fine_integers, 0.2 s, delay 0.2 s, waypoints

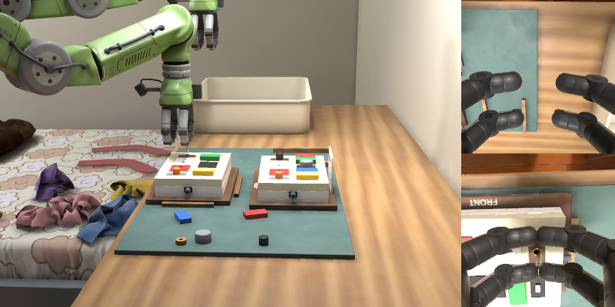R 433 132 82, -1 0 -100, 5 100 0, 0, tips 18 -7 130, 18 6 130, -18 8 130, -18 -8 131. L 474 386 259, 0 0 -100, 6 100 0, 26, tips 18 21 131, 18 -21 131, -18 -20 130, -18 21 131. Base. Camera 610 -1187 430, -5 96 -27, 100 4 -2
43275,13215,8215,-722,-31341,4,0,1844,-730,12993,1842,622,12957,-1842,801,13040,-1842,-808,13053,47360,38612,25897,906,31363,-23,2633,1797,2132,13107,1842,-2100,13090,-1842,-1994,13015,-1842,2059,13066,0,0,0

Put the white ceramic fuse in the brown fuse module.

43118,12997,8040,-856,-31240,14,8,1844,-676,12882,1842,485,12874,-1842,485,12847,-1842,-489,12837,47342,38513,25945,901,31387,77,2603,1798,2128,13108,1842,-2081,13126,-1842,-1984,13015,-1842,2083,13077,15,-1,-1
